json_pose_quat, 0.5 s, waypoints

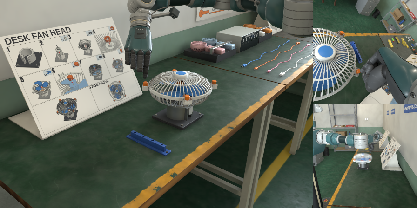R 373 -444 150, 1 0 -100, 54 84 0, 0, tips 21 44 80, 17 46 124, 6 43 74, -10 40 66, -22 38 60. Base. Camera 827 318 478, -49 -75 -43, -84 54 2
{"arm": {"position": [0.373, -0.444, 0.150], "rotation": [0.004, 0.280, 0.960, 0.000], "gripper": 0.000, "thumb": [0.021, 0.044, 0.080], "index": [0.017, 0.046, 0.124], "middle": [0.006, 0.043, 0.074], "ring": [-0.010, 0.040, 0.066], "little": [-0.022, 0.038, 0.060]}, "base": [0.000, 0.000, 0.000]}

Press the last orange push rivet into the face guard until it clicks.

{"arm": {"position": [0.373, -0.442, 0.144], "rotation": [0.005, 0.281, 0.960, 0.000], "thumb": [0.021, 0.044, 0.081], "index": [0.017, 0.048, 0.124], "ring": [-0.010, 0.040, 0.067]}}
